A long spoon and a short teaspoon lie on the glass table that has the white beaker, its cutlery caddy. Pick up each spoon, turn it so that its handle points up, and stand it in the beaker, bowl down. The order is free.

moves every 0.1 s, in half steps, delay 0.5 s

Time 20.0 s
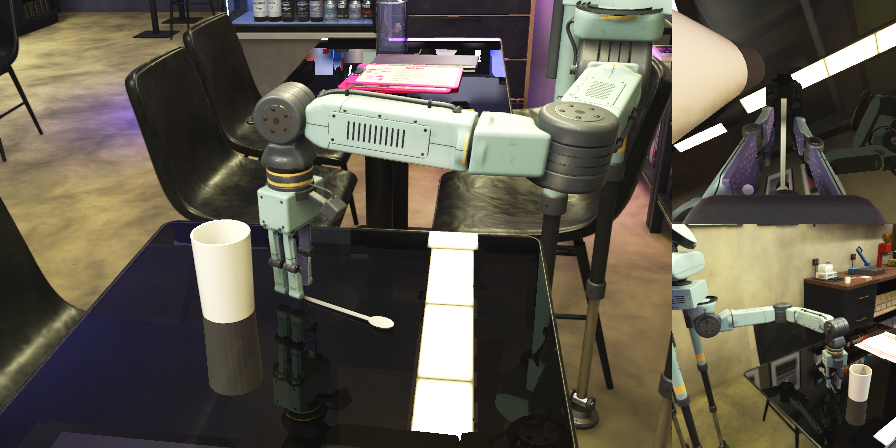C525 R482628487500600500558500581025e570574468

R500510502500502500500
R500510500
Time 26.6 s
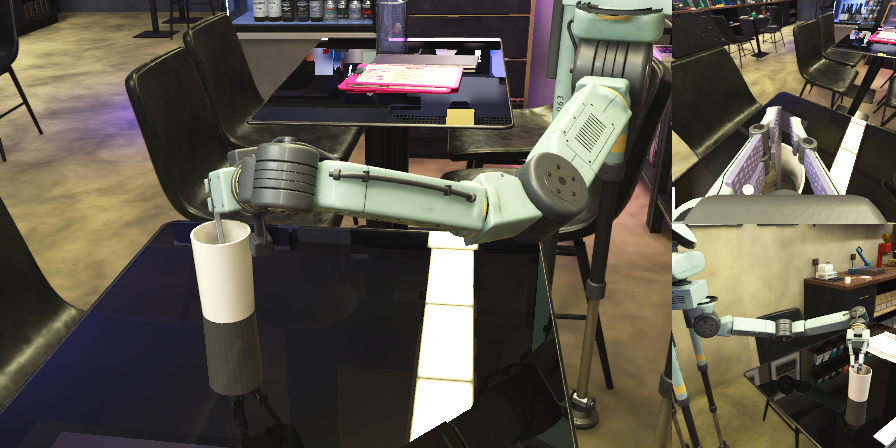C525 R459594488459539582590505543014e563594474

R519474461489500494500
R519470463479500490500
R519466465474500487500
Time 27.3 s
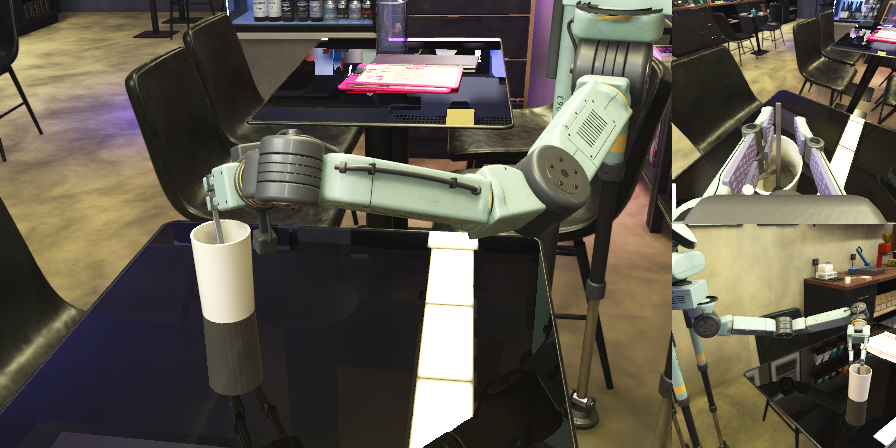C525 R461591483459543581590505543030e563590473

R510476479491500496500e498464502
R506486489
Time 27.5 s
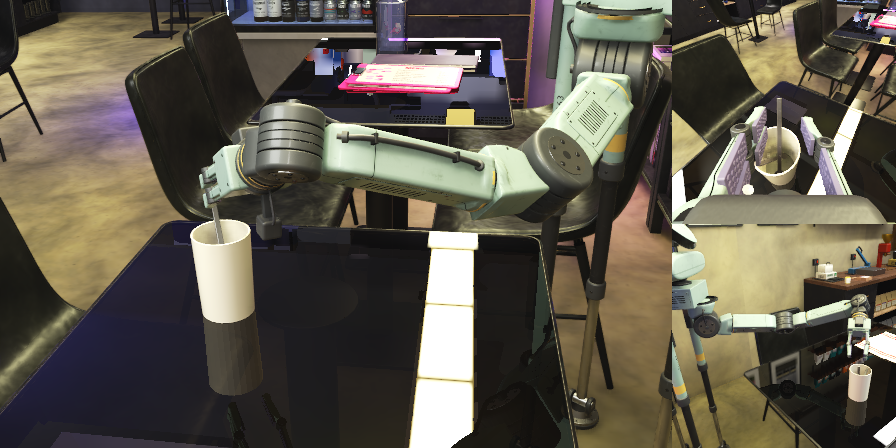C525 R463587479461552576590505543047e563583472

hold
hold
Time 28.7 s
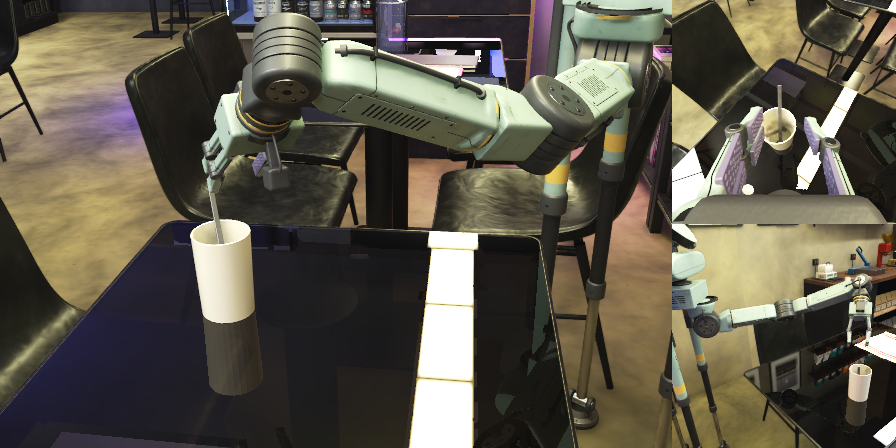C525 R467579472467568565591504542051e562568472

hold
hold
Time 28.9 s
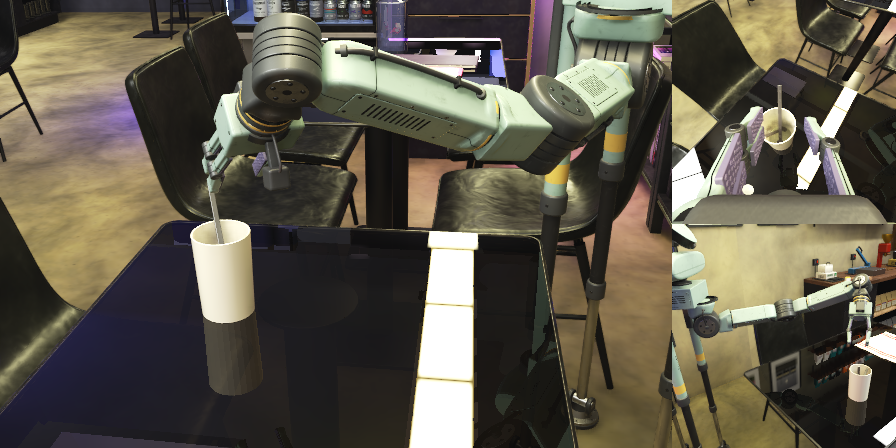C525 R467579472467568565591504542051e562568472

done
